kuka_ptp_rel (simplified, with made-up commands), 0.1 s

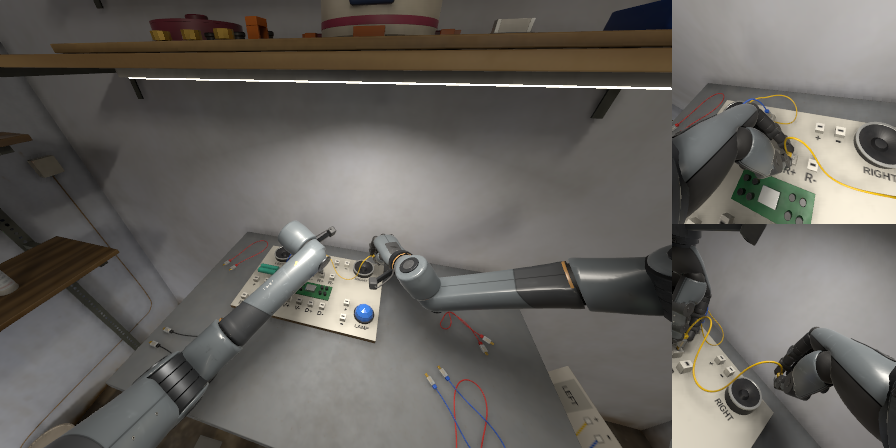R joints 79 66 -110 110 -15 -45 123, 642 -121 984, 49 10 -86, 85 16 50, 0, tips 17 39 124, 24 55 125, 6 44 121, -14 43 56. L joints 36 18 -35 87 19 -81 77, 653 55 921, -5 -38 -92, -88 -42 22, 0, tips 13 -38 123, 24 -52 125, 6 -45 62, -14 -43 56. Torso joints 701. Base. Head 0 36. Camera 137 0 1472, 81 0 -59, 0 -100 0

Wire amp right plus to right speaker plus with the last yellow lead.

L: PTP_REL {A1 -0.05, A2 0.02, A3 -0.01, A4 -0.04, A5 -0.01, A6 0.09, A7 -0.02}
